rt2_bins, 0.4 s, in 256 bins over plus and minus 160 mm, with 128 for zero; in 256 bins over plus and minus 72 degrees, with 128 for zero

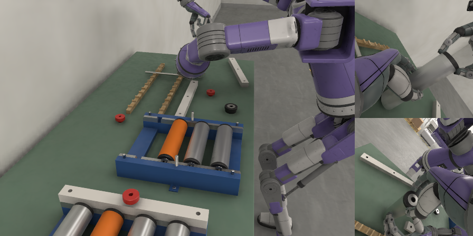R 477 -186 991, -2 18 -98, -100 -1 2, 39, tips 15 20 124, 24 74 125, 6 74 124, -10 42 56. L 480 -166 894, -51 -85 -15, -86 50 8, 42, tips 15 -18 125, 21 -74 125, 4 -75 125, -13 -75 121. Base. Camera 303 1131 1345, 18 -84 -51, -98 -21 1

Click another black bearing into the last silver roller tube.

0 128 129 126 128 128 128 193 128 128 128 128 128 128 128 128 128 128 128 128 128 128 128 128 128 128 183 128 128 128 127 127 129 128 128 128 128 128 127 128 128 128
